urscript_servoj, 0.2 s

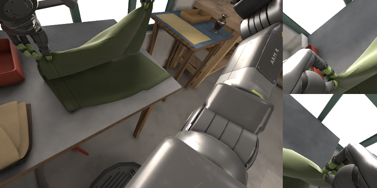R joints 1 111 33 86 100 -75 16, 505 -502 259, -1 -1 -100, 99 -14 -1, 0, tips 15 40 124, 22 51 126, 3 50 125, -12 47 122, -28 49 109. L joints 117 -1 -86 78 67 -85 71, 563 -125 145, 0 0 -100, -99 16 0, 0, tips 16 -37 124, 22 -51 126, 9 -51 126, -13 -48 121, -27 -49 109. Torso joints 139. Base. Head -48 45. Camera 159 -58 423, 29 -53 -80, -73 -66 17
servoj([0.0189, 1.9396, 0.5749, 1.5056, 1.7495, -1.3057, 0.2797]) # right
rq_move(255) # right
set_thumb([0.015, 0.040, 0.124]) # right
set_index([0.022, 0.051, 0.126]) # right
set_middle([0.003, 0.050, 0.125]) # right
set_ring([-0.012, 0.047, 0.122]) # right
set_little([-0.028, 0.049, 0.109]) # right
servoj([2.0386, -0.0199, -1.4936, 1.3633, 1.1770, -1.4751, 1.2367]) # left
rq_move(255) # left
set_thumb([0.016, -0.037, 0.124]) # left
set_index([0.022, -0.051, 0.126]) # left
set_middle([0.009, -0.051, 0.126]) # left
set_ring([-0.013, -0.048, 0.121]) # left
set_little([-0.027, -0.049, 0.109]) # left
set_torso([0.139])
set_base([0.000, 0.000, 0.0000])
set_head([-0.8430, 0.7851])

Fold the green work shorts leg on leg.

servoj([0.0213, 1.9414, 0.5754, 1.5066, 1.7498, -1.3088, 0.2814]) # right
set_thumb([0.021, 0.079, 0.101]) # right
set_index([0.018, 0.026, 0.113]) # right
set_middle([0.005, 0.040, 0.118]) # right
set_little([-0.028, 0.050, 0.109]) # right
servoj([2.0398, -0.0170, -1.4922, 1.3677, 1.1780, -1.4760, 1.2373]) # left
set_thumb([0.021, -0.075, 0.103]) # left
set_index([0.018, -0.026, 0.113]) # left
set_middle([0.005, -0.039, 0.118]) # left
set_base([0.000, -0.001, 0.0011])
